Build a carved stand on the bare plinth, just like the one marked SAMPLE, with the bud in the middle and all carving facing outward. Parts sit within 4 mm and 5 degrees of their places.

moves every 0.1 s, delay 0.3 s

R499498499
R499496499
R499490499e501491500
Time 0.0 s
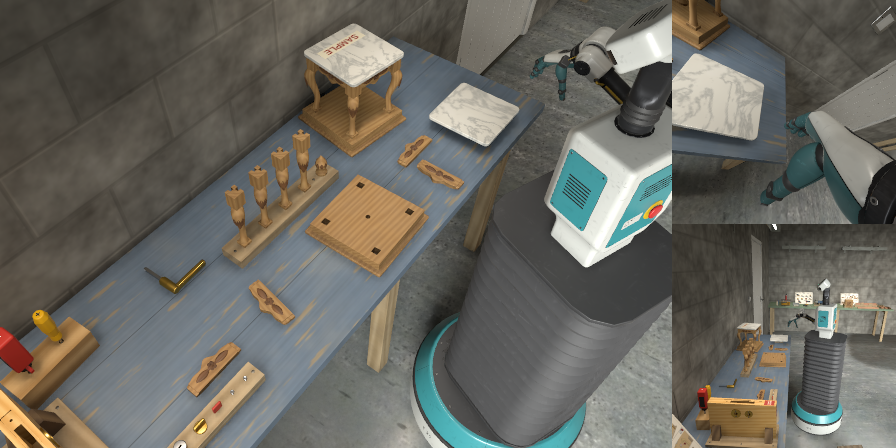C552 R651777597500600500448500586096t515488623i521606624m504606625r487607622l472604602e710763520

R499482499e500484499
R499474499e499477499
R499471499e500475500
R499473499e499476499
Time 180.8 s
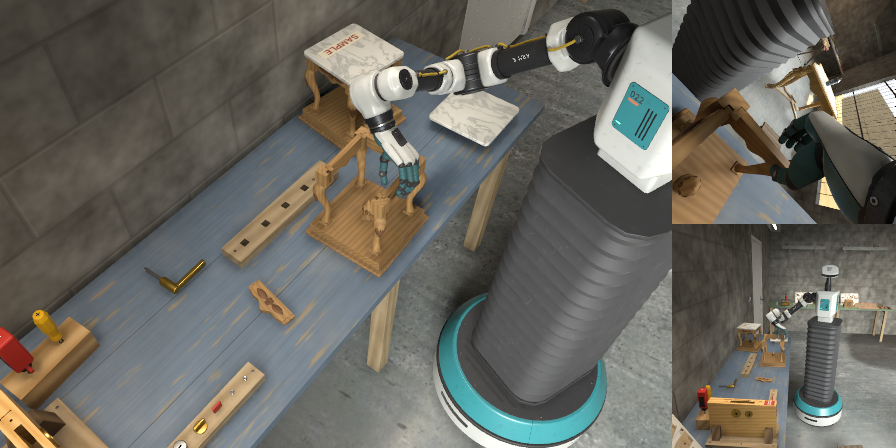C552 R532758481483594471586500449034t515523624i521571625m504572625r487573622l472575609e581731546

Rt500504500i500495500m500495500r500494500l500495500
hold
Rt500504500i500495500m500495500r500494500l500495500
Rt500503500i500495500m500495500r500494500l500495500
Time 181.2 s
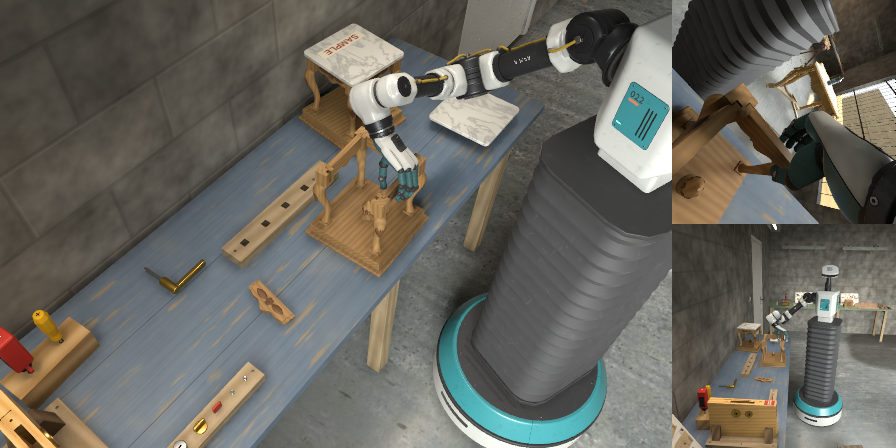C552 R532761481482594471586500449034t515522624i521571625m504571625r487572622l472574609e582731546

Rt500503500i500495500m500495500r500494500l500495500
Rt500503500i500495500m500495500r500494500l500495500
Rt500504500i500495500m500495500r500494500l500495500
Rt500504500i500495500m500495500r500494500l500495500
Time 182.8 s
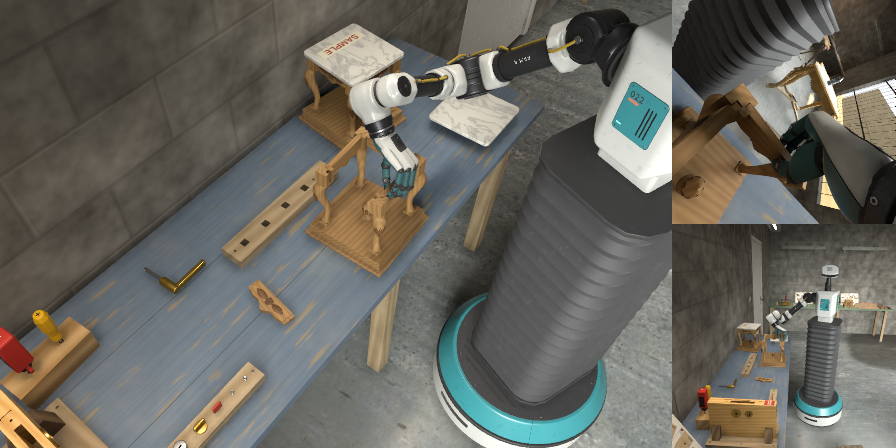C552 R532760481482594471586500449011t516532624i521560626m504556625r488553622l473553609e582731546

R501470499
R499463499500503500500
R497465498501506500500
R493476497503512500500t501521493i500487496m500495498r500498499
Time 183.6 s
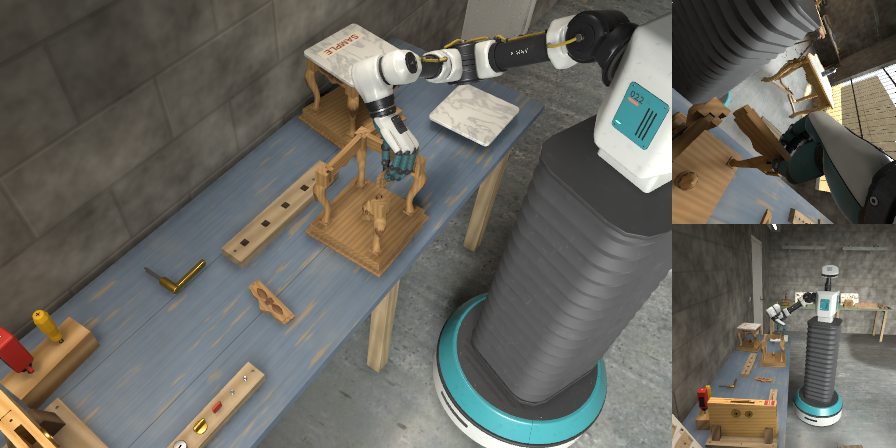C552 R529746480479595478577502436012t516531625i521560626m504556626r487552621l473553609e577724549

R488494495502520500500
R489493494501521500500
R489492494500521500500
R489491494499521500500
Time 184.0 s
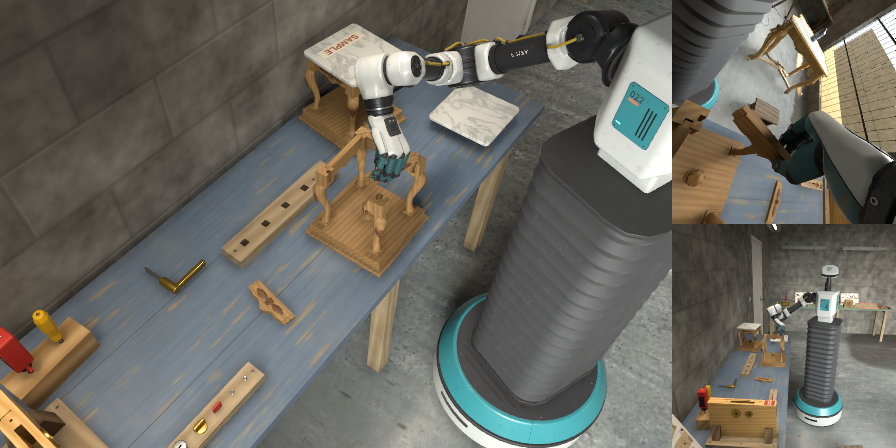C552 R523744479474596488556505417012t516531625i522560626m504556626r487553621l473553609e577725548

R488491494498520500500
R488490494497520500500
R488488494497520500500
R489489495496520500500
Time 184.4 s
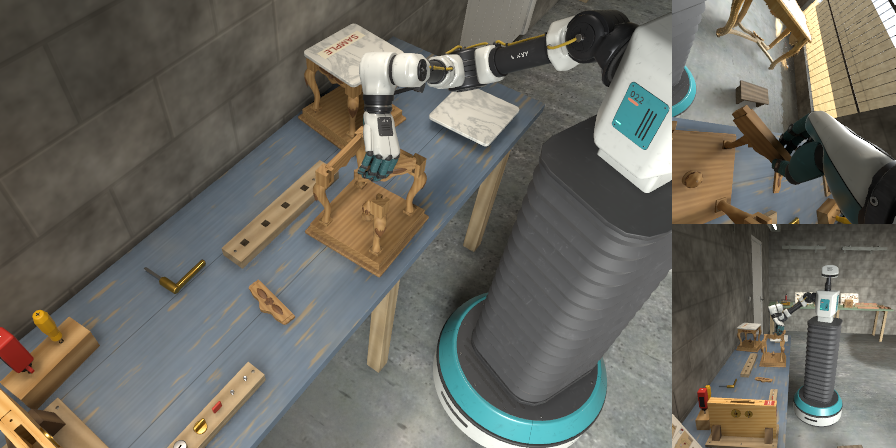C552 R518742477472596495529503404012t516531625i522560626m504556626r487553621l473553609e577727546

R489491497496520500500
R487496502498520500500
R486500506499520499500
R486505509500520499500
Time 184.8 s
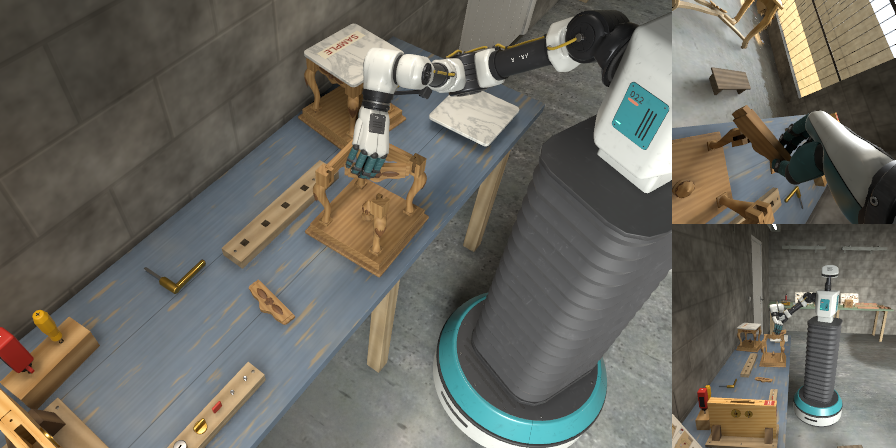C552 R513738475472596498501498400012t516531625i522560626m504556626r487553621l473553609e578729545

R486507511501520498500
R487508513501520498500
R488507512500519499500
R490506511500516499500
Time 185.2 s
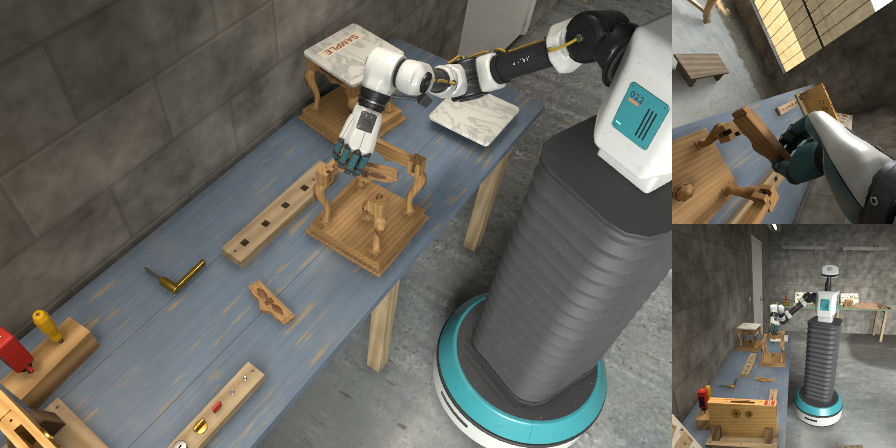C552 R507740479475597505472498404012t516531625i522560626m504556626r487553621l473553609e579731542

R493504508501513499500
R497501504501507500500
hold
hold
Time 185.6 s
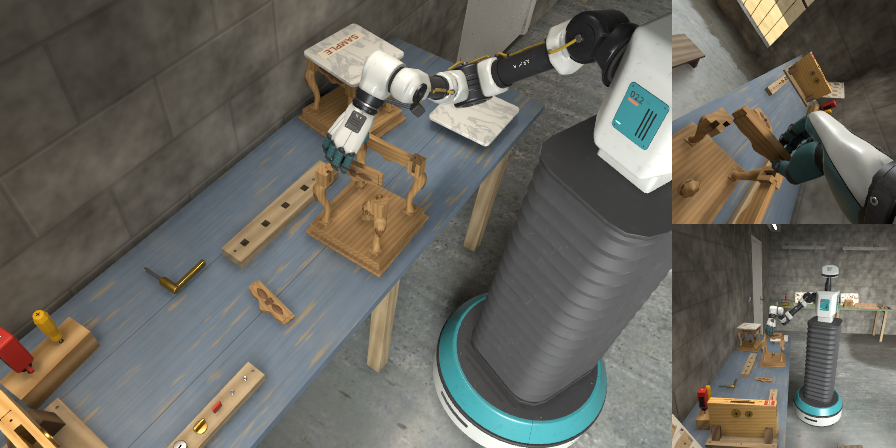C552 R502743484479597511451499413012t516531625i522560626m504556626r487553621l473553609e580734540

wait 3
R501497499
Ri499486495r501498500
hold
hold
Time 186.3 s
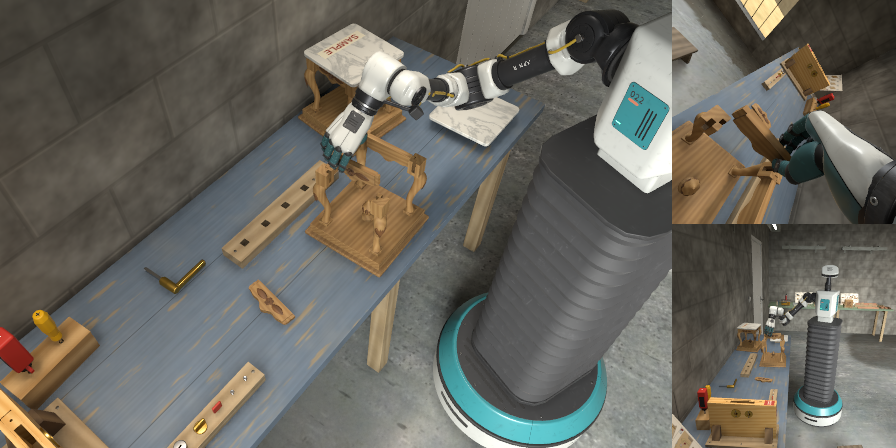C552 R502743485479597512449499414012t516531625i522560626m504556626r487553621l473553609e580734540

hold
hold
hold
R501509498499500498500
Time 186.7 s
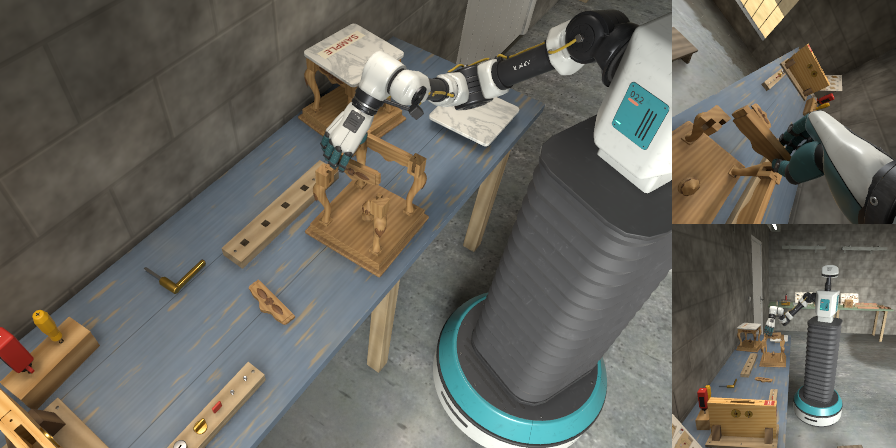C552 R502743485479597512449499414011t516531625i522560626m504556626r488553622l473553609e580734540

R500519498499500497500
R501521498
R501516499
R499510501
R497505502
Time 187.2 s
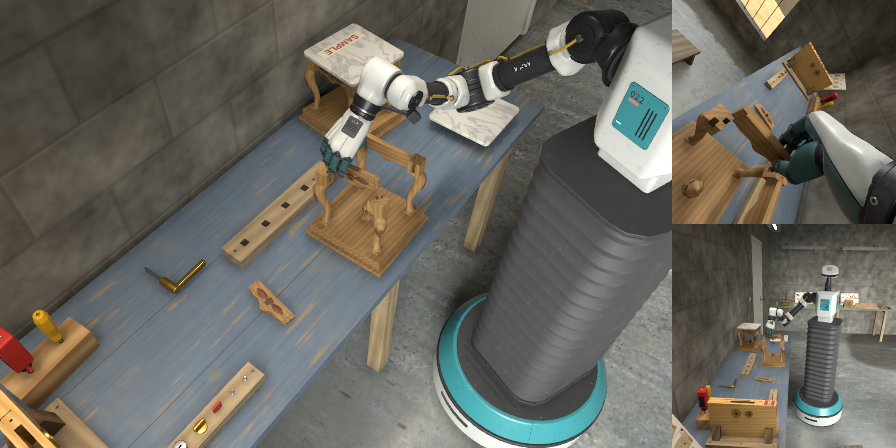C552 R502749484481598511449500414011t516531625i522560626m504556626r488553622l473553609e582736539

R496501502500500501500
R497500502501500502500
R499501501502500503500
R502501499503500504500
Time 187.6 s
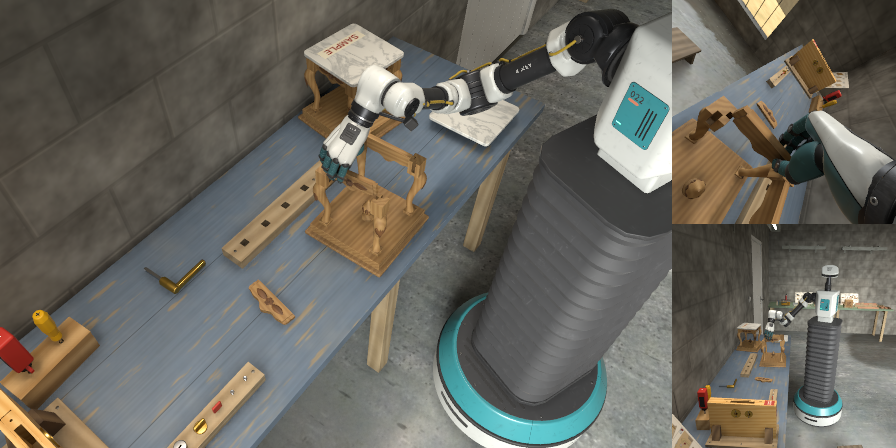C552 R501753485481598511449499414011t516531625i522560626m504556626r488553622l473553609e583737539

R503501498503500504500
R503501498503500504500
R504502497503500503500i498486495r500496498
R506502496502500502500
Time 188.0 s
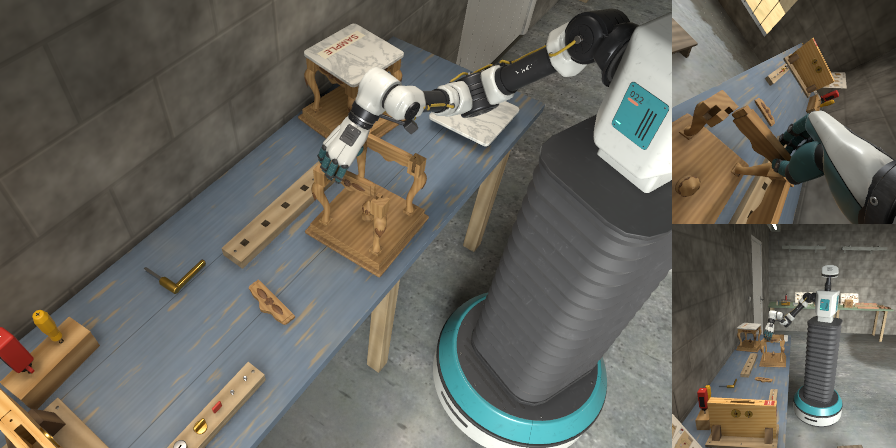C552 R500754486476596514449500414011t516531625i522560626m504556626r488553622l473553609e585739537

R506502497
R504503498
R502503498r500498499
R501504498
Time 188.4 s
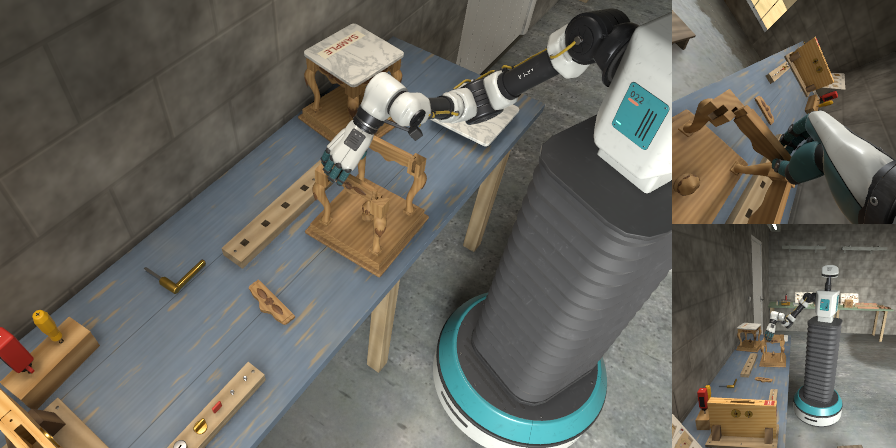C552 R502755485473595517449501414011t516531625i521560626m504556626r487552621l473553609e587741535

R500504498
R500505498
R501506499
R502506500
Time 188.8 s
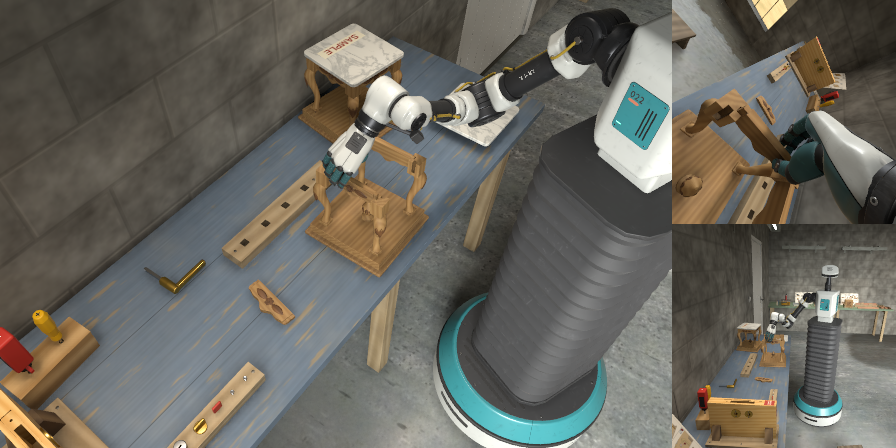C552 R502757484473595517449501414011t516531625i521560626m504556626r487552621l473553609e588742534

R502504500
hold
hold
hold
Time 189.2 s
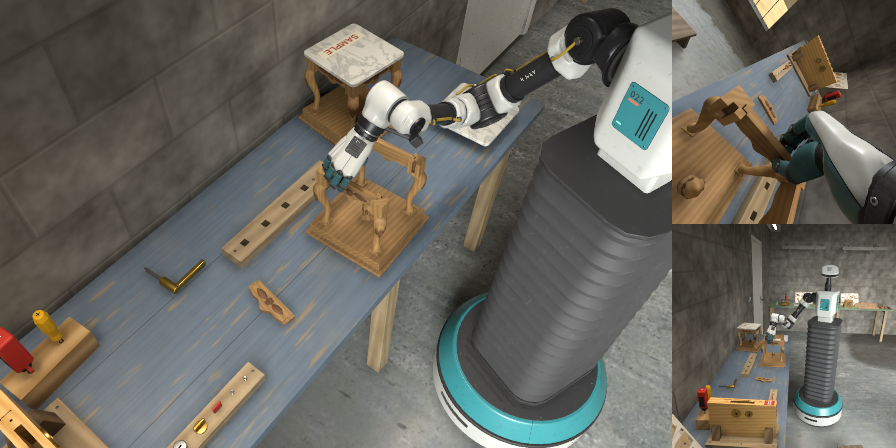C552 R502760484473595517449501414011t516531625i521560626m504556626r487552621l473553609e589743534

Rt501511497i500493498m500498499r500499500
Rt499500500i500499500m500499500r500499500
Rt500498500i500502500m500502500r500502500l500502500
Rt500496500i500504500m500504500r500504500l500505500
Rt500492499i500511499m500514499r499518501l499514500
Rt500491499i500511499r501513500l500514500
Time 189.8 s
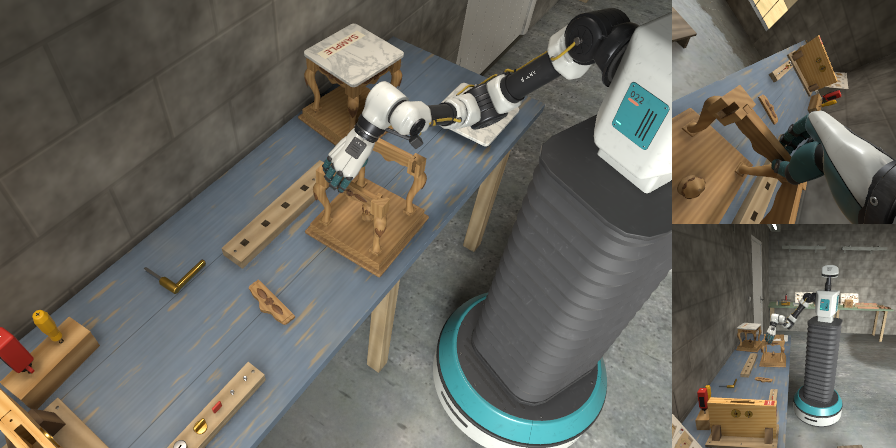C552 R502760484473595517449501414015t515529625i521561626m504557626r487553622l473553609e589743534

Rt500496500i500507500m500510500
Ri500502500r501505499l500509500
Ri500499500m500501500
Rl500504500
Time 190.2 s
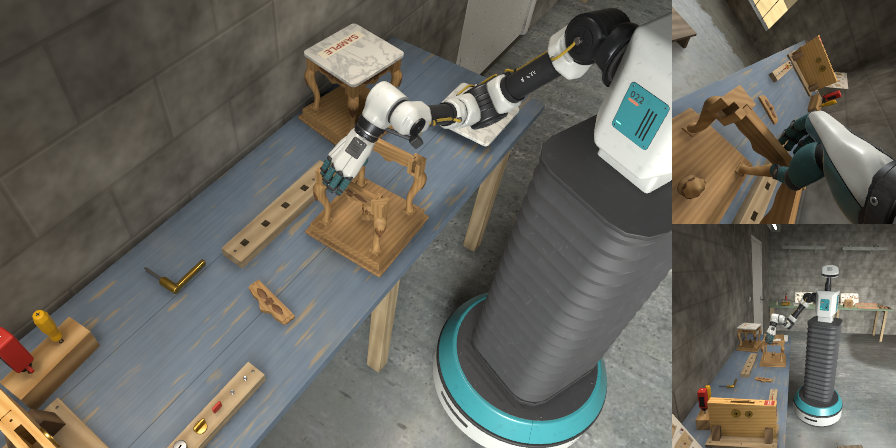C552 R502760484473595517449501414035t515521624i521572625m504570625r488567622l473568609e589743534

R501492499
R501479499
R500471499t499498500i500502500m500503500r500503500l500502500
R499472500
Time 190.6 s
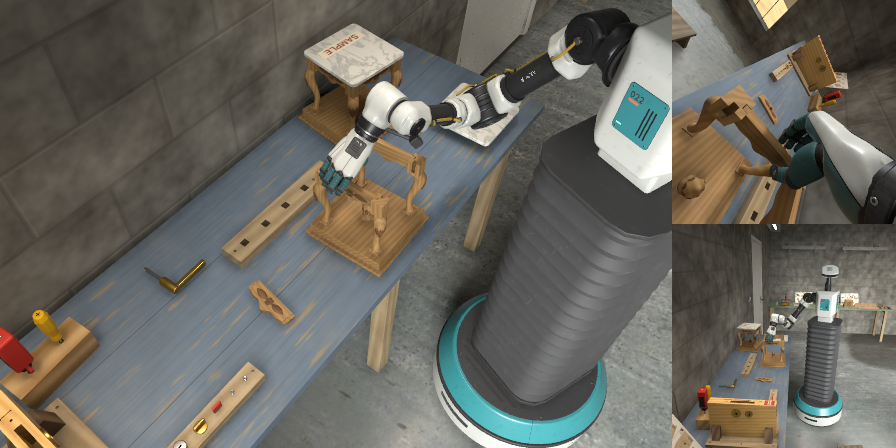C552 R502759484473595517449501414034t516522625i521571626m504571625r488571621l472574609e589743534

R498479501499501499500t500495500i500505500m500505500r500505500l500505500
R497486502499502499500
R497492502499502499500t500494500i500506500m500505500r500506500l500506500
R497495502499502499500m500504500
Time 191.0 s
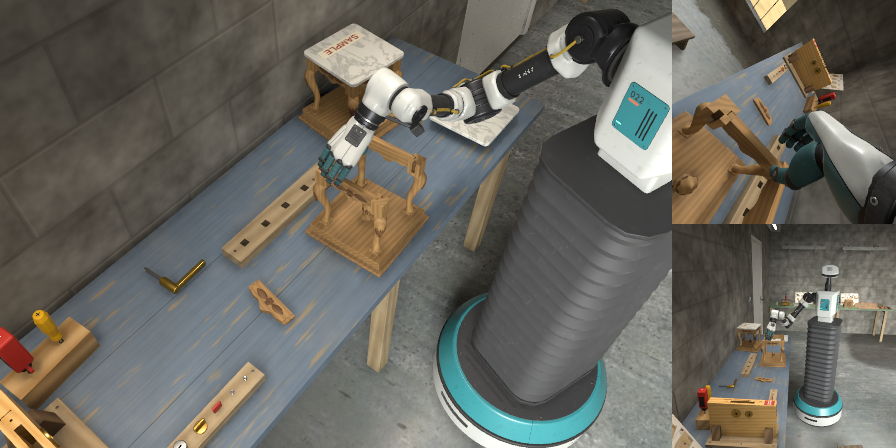C552 R501749485474595516449500414039t515520625i521574626m504574625r488574621l472576609e584739535

R498496502t500494500i500506500m500506500r500506500l500505500
R498496502500502500500l500504500
R497496502500502499500t500494500i500506500m500506500r500506500l501504500
R497496502499502499500m500504500r500504500
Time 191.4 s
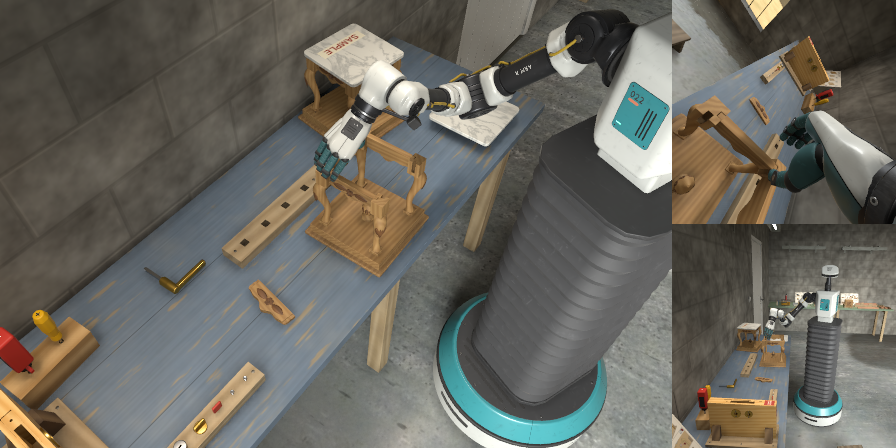C552 R500747486475596516447500415051t515514625i521580626m504580625r487581621l472582609e582737536

R497495502499502499500t500494500i500505500m500506500r500506500l501503500
R498495502499502499500m500504500
R497495501499502499500t500494500i500506500m500506500r500506500l500505499
R497496502i500504500l499505498
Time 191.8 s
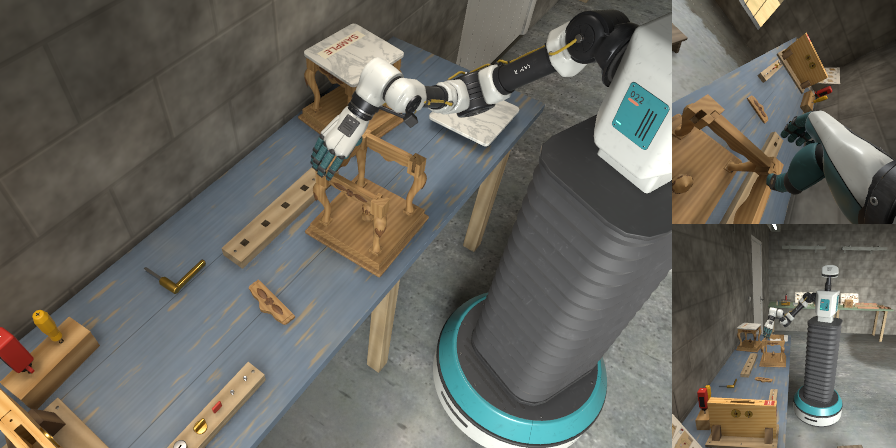C552 R498746487477596515444500417063t515508625i521586626m504586625r487587621l473587609e581736537

R498497501500502500500r500502500
hold
R501498499
hold
